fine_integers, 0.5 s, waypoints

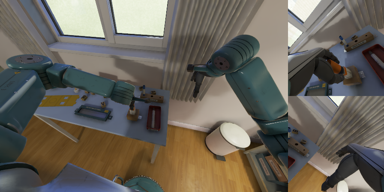R 565 -108 246, 0 0 -100, 100 0 0, 96, tips 15 -12 123, 21 106 124, 4 106 125. L 467 183 124, 0 0 -100, -91 -42 0, 37, tips 15 -21 124, 24 -73 126, 7 -73 125. Base. Camera 167 22 546, 66 20 -73, 29 -96 0
56518,-10764,24647,-22220,-22205,23,9600,1503,-1201,12308,2121,10563,12425,404,10633,12533,46702,18336,12359,-26455,16924,-81,3727,1538,-2067,12411,2423,-7310,12567,661,-7278,12511,0,0,0

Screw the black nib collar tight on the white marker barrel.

56518,-10743,24717,-22215,-22207,12,9600,1500,-1198,12309,2123,10560,12426,403,10630,12534,46748,18313,12334,-26815,16342,-42,3498,1531,-2274,12411,2422,-7013,12566,660,-7074,12511,-11,2,0
